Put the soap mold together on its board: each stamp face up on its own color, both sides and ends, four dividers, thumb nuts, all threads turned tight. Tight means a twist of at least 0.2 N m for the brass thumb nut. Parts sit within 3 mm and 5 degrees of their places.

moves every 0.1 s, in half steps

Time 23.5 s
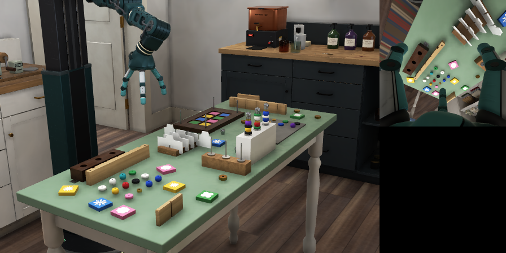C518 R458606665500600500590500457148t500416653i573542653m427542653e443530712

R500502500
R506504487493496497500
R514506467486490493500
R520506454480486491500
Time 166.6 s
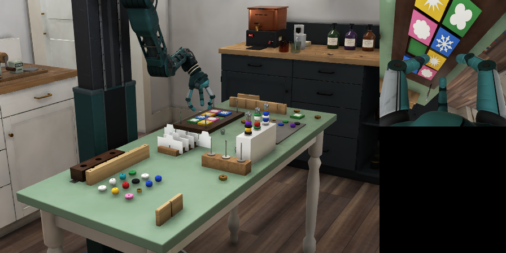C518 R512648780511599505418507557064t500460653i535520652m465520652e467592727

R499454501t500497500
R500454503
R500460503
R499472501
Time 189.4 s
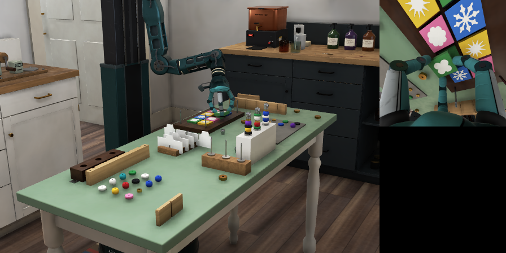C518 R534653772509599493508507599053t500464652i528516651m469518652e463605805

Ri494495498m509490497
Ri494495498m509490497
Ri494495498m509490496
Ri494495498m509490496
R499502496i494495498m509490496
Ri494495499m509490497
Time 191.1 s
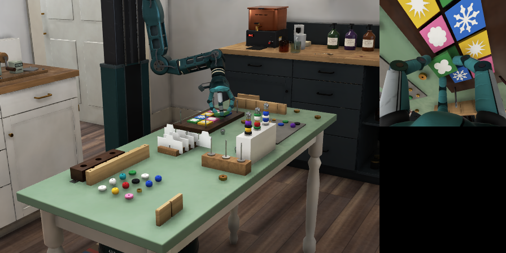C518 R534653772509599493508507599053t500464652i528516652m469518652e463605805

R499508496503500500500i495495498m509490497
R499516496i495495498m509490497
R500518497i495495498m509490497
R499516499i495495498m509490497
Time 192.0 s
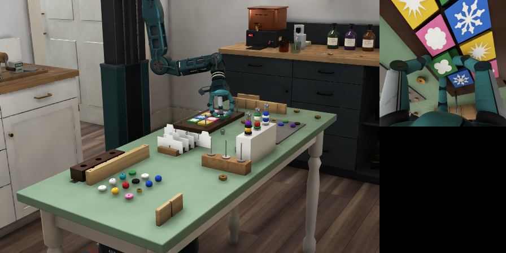C518 R534657772509599494508505600053t500464652i528516652m469518652e463605804

Ri495495498m509489497
Ri495495498m509489497
Ri495495498m509489496
Ri495495498m509489496
Ri495495498m509489496
Rt500508498i496495498m508492497
Rt500503499i498498499m503496499
R500502497t500499500i501500500m499500500
Rt500499500
Rt500498500i502501500m499501500
Rt500498500i502501500m498501500
Rt500498500i502501500
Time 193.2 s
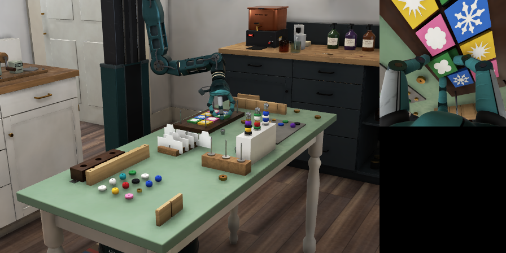C518 R534657772509599494508505600058t500461652i530517652m467519652e463605804

hold
Ri503502500
hold
Rt500501500
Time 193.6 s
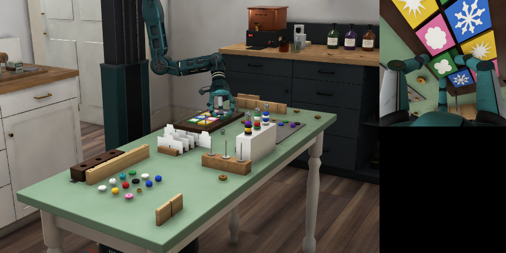C518 R535657772509599494508506600061t500460652i532519652m466520652e463605804

hold
R499502496i502501501
R500498494
R503494494
R503484494
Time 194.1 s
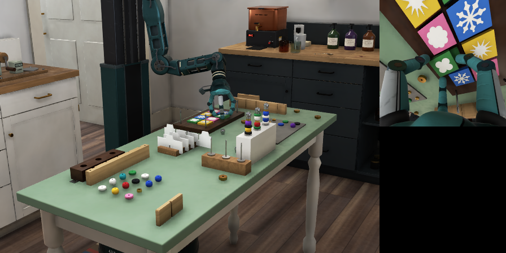C518 R535656771509599494508505600062t500461652i534520652m466520652e464605804

R503476494t500499500
R497478489500500506500
R493488482499500516500
R495496473500500523500
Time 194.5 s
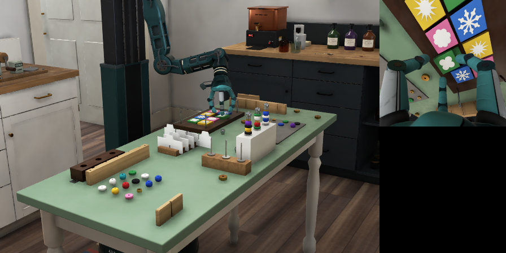C518 R535652770504600493507506600063t500460652i534520653m466520652e467605803

R500502466500502525500
R502504463497502525500
R501506467499500524500
R497510480499500516500
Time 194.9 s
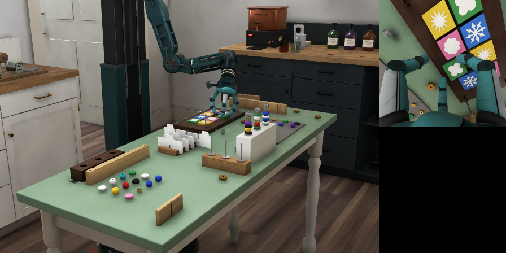C518 R535652762484598493507508599063t500460652i534520653m466520652e478602800

R494514494
R490512504
R485506507
R480504509
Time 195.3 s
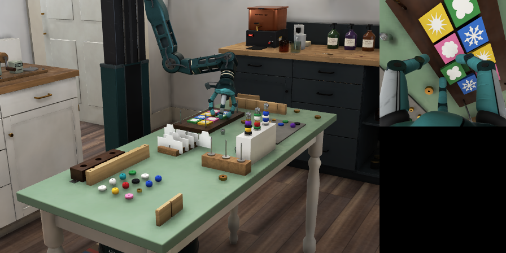C518 R532654763483598492507509599063t500460652i534520653m466520652e478603800

R480502509
R483502509
R486502506
R489502503
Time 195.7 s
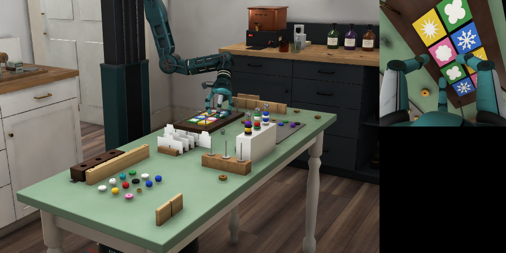C518 R529654765483598492507509599063t500460652i534520653m466520652e474604801

R492502503
R499498499501500499500
R504494493503500497500
R507488490504500493500
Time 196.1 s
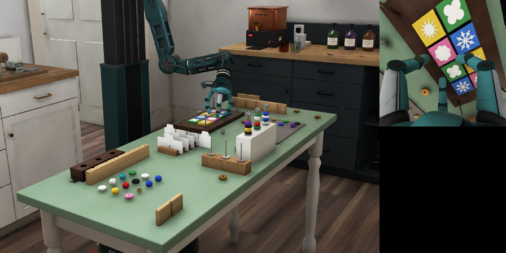C518 R529653765485599493507508599063t500460652i534520653m466520652e473604801

R504484490504500490500
R501488493504500493500
R500496494
hold
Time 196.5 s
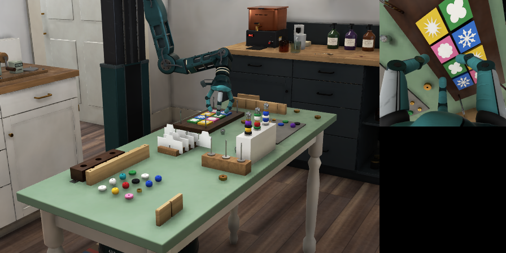C518 R530650764489599495507506600063t500460652i534520653m466520652e473604801

hold
hold
R507492507501492499500t500504500i496498500m503498500
R517480517501484499500t500505500m504498500
R534470531501470499500i496497500
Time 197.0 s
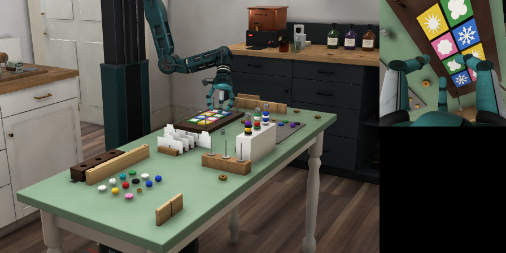C518 R532649766489599495503505600060t500462652i532519653m467519652e473604801

R550464543503458500500t500501500i499499500m501500500
R560460556506450500500t500504499i495497498m505497499
R564460563506444500500t500502500i499499500m501499500
R569470567504440499500i497498500m502499500
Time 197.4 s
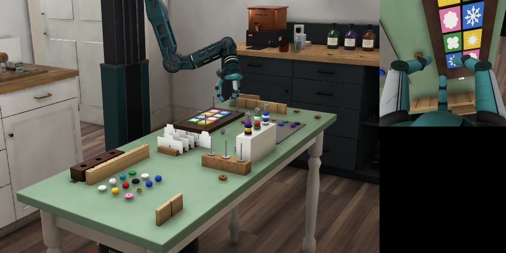C518 R545639778492599494465503594049t500467652i528516652m471517652e478603803

R571486570506438500500t500504499i494496499m505497499
R572502573506438500500t500500501i501501500m500500501
R572510576506438500500
R570518577504438501500t500498501
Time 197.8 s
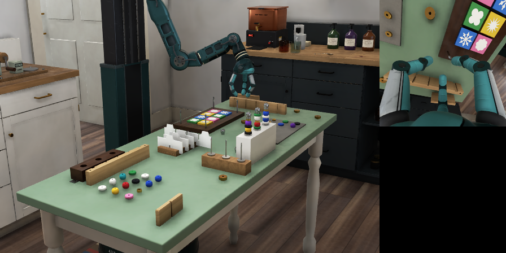C518 R561638795494600493426500567047t500467653i527516652m472516652e486600807

R567524577504438501500i502501501
R563526573507442501500
R557524567507446501500
R547522557504454501500
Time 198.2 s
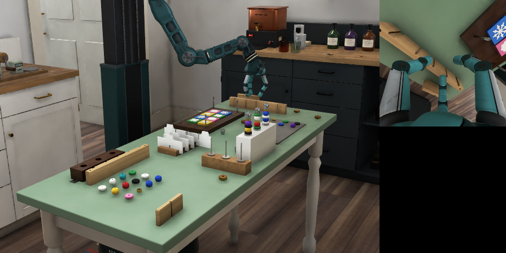C518 R576643812494600494404496529050t500467653i529517653m471516653e494596810

R536520543503464500500
R522516527501476499500
R510514515501488499500
hold
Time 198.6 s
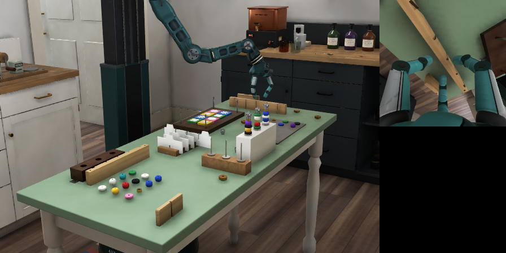C518 R582646820495600493401496509050t500467653i529517653m471516653e499594812

hold
hold
R497502497500500500500
hold
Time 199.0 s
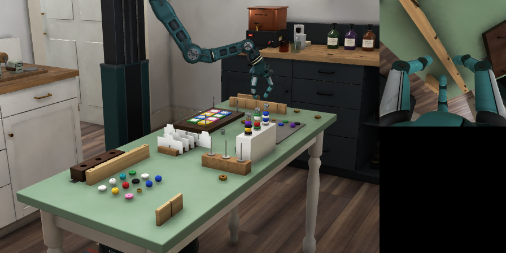C518 R582647820495600493400496509050t500467653i529517653m471516653e499594812

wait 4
R496500496
hold
hold
hold
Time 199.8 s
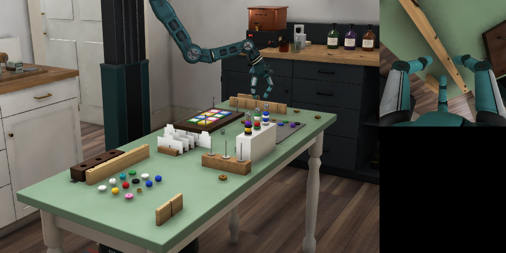C518 R582647820495600493400496509050t500467653i529517653m471516653e499594812

R497508497
R497520497501498501500
R496526496
R497528494
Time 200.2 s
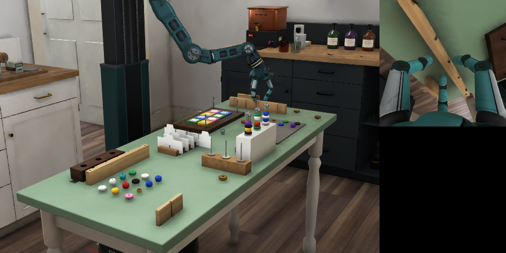C518 R582651820495600494400495508050t500467653i529517653m471516653e499594812

R497526497
R497522497t500503500i497498500m503498500
R497516497t500506500i495497500m505497500
R496510496
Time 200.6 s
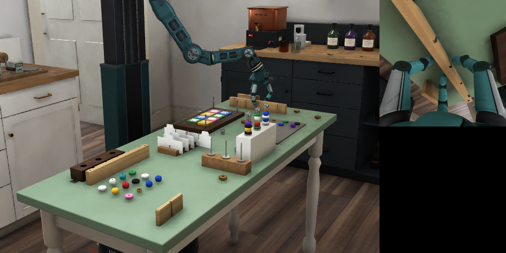C518 R582655820495600494400495508045t500469653i527515653m473515653e499594812

Rt500506500i495497500m505497500
Rt500506500i495497500m505497500
R497500497t500506500i495497500m505497500
Rt500506500i498499500m505497500
